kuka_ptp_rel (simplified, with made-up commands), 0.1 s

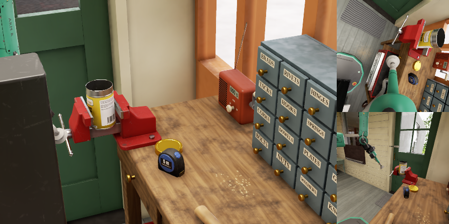R joints 22 25 40 120 20 -38 109, 382 -189 995, 39 -38 -84, 39 -75 53, 40. Torso joints 923. Camera -845 -48 1706, 83 -30 -47, -35 -94 -2

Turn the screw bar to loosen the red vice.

END
